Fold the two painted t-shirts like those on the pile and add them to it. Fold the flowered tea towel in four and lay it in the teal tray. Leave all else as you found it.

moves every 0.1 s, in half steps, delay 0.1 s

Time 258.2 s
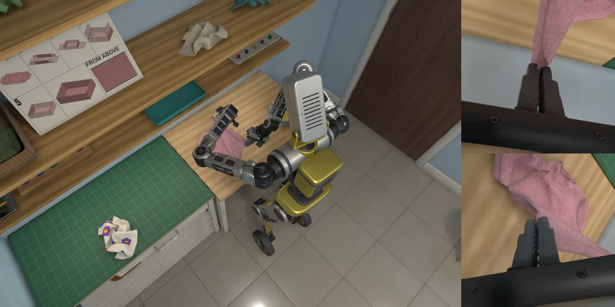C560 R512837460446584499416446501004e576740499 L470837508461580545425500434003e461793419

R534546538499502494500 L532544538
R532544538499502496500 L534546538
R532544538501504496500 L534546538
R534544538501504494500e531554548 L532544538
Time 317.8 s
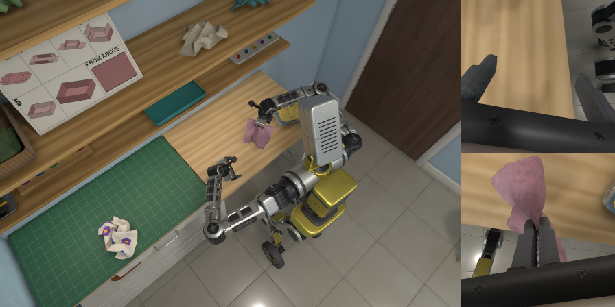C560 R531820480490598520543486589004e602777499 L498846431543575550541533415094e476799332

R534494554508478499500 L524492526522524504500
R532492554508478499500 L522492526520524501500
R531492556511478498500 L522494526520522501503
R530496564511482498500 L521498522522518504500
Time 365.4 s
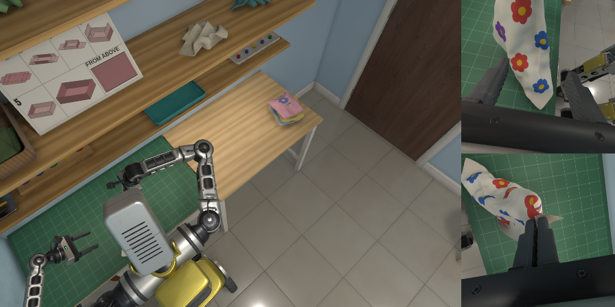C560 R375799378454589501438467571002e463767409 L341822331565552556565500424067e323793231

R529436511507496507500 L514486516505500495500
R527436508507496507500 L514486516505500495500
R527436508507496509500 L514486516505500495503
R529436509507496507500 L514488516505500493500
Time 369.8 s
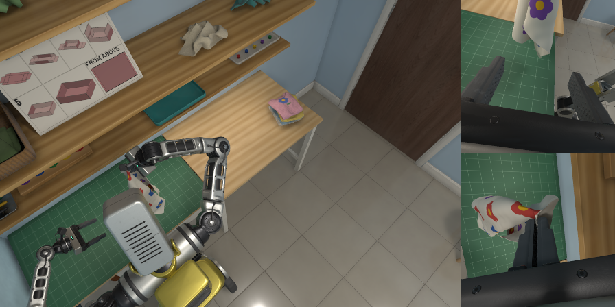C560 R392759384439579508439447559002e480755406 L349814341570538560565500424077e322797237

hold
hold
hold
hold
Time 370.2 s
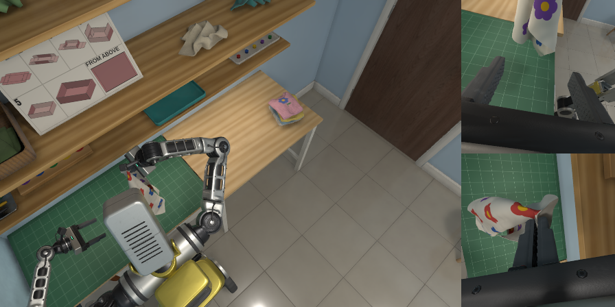C560 R392759384439579508439447559002e480755406 L349814341570538560565500424077e322797237

hold
hold
hold
hold
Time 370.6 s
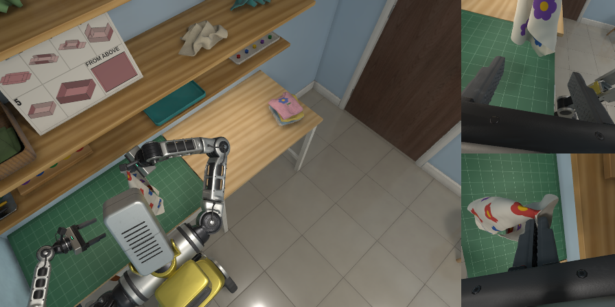C560 R392759384439579508439447559002e480755406 L349814341570538560565500424077e322797237

hold
hold
hold
hold
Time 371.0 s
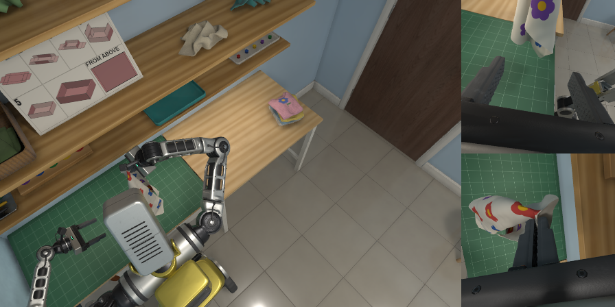C560 R392759384439579508439447559002e480755406 L349814341570538560565500424077e322797237

hold
hold
hold
hold
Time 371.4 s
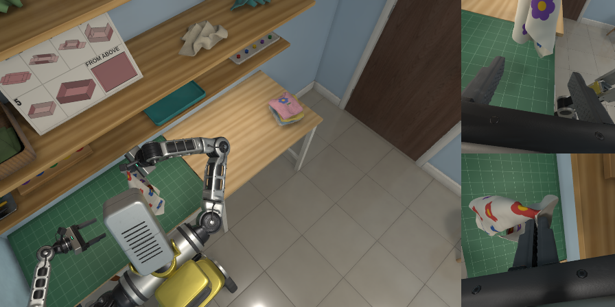C560 R392759384439579508439447559002e480755406 L349814341570538560565500424077e322797237

hold
hold
hold
hold
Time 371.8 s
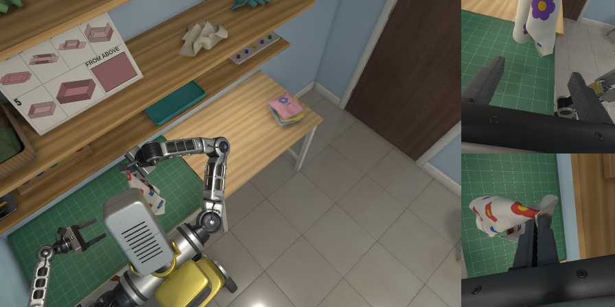C560 R392759384439579508439447559002e480755406 L349814341570538560565500424077e322797237

hold
hold
hold
hold
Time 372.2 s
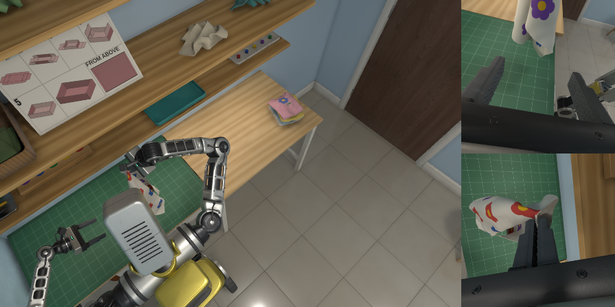C560 R392759384439579508439447559002e480755406 L349814341570538560565500424077e322797237

hold
hold
hold
hold
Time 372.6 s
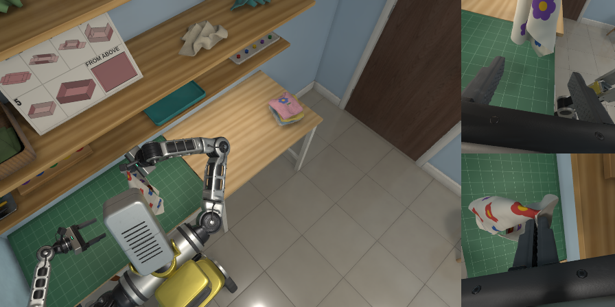C560 R392759384439579508439447559002e480755406 L349814341570538560565500424077e322797237

hold
hold
hold
hold
hold
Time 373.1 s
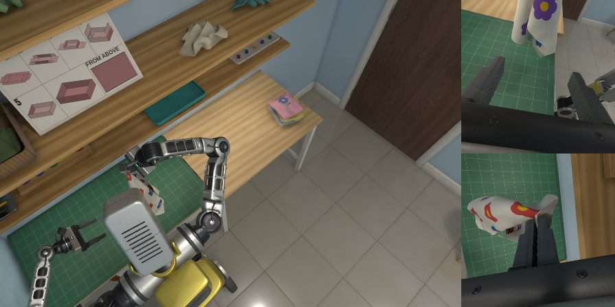C560 R392759384439579508439447559002e480755406 L349814341570538560565500424077e322797237

hold
hold
hold
hold
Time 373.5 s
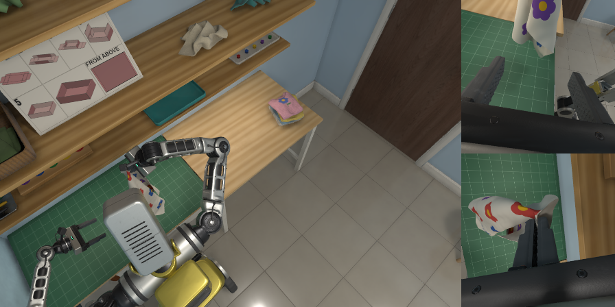C560 R392759384439579508439447559002e480755406 L349814341570538560565500424077e322797237

hold
hold
hold
R500498498502488498500 L505500505500500498500
R500498498507478497500 L509502510502500498500
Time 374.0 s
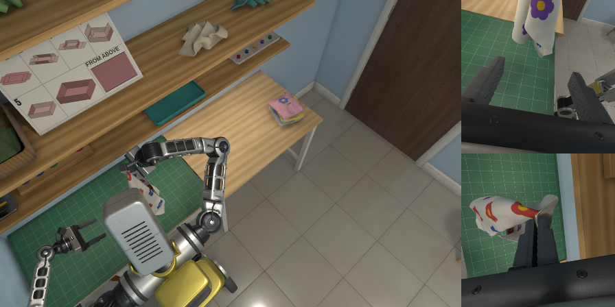C560 R392759384439579508439447559002e480755406 L349814341570538560565500424077e322797237

R500498498509474497500 L513502510502500498500
R500498498508472499500 L513502510502500498497
R502498498509472497500 L513502510
R502498500509474497500 L511502510500500498500
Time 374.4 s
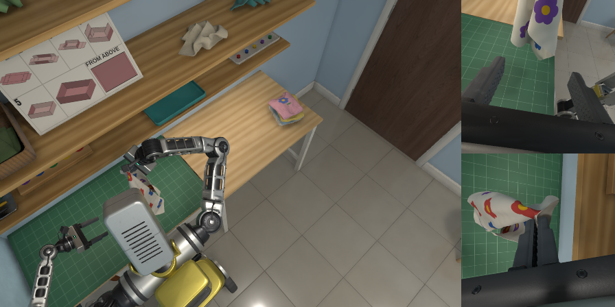C560 R393758383439579501429445543002e479757407 L351814343571536561565500424074e321798239

R500498498509474497500 L511502510
R500498498509472497500 L511502510502500498500
R502498498509472497500 L511502510502500498500
R502498498509474497500 L511502510502500498500
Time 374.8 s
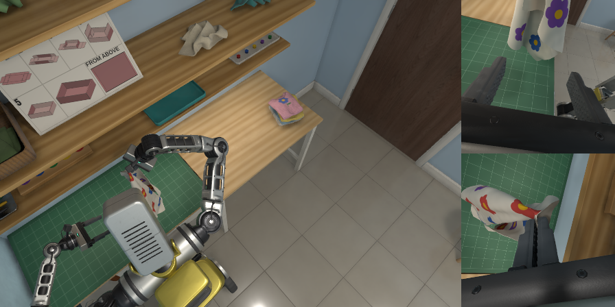C560 R393758383441581494421444524002e478758407 L354814346571535561565500424074e321800240

R500498498509474497500 L513502510502500498500
R500498498509474497500 L513502510502500498497
R502498498508474499500 L511502508500500498500
R502498498508472501500 L511502508500500498500
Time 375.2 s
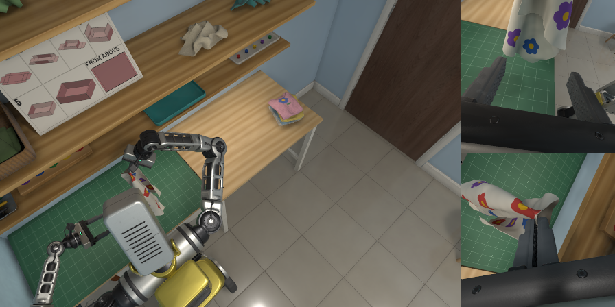C560 R393757383445583488417445504002e476758408 L356815348572533561565501424073e321801242

R500500498508472501500 L511502508502500498500
R500500500508474501500e498500500 L509502508503502496500
R500498498508474503500 L509500508
R500496498508472503500 L511500510
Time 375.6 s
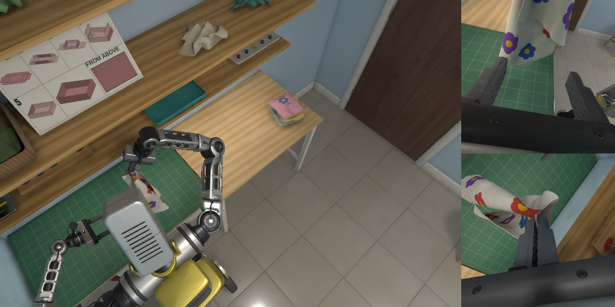C560 R393757382447583482418445484002e474759408 L359815350573531561564500424071e321803244

R500498498508472501500 L511502510502502498500
R500498500508474501500 L509502508502502498497
R502498500508474501500 L509502508502500498500
R502498498508472503500 L511502508502500498500
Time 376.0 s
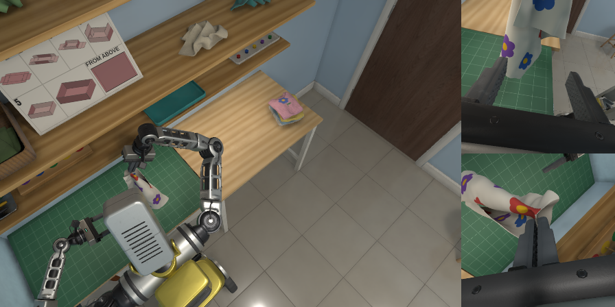C560 R394757382450583476425445464002e472760408 L361816352574529561563500423068e321804246

R502500498508472503500 L511502510500502498500
R500498498508474501500 L509502510500502498500
R500498498510474502500 L509502508503502496500
R502498498508474501500 L509502508
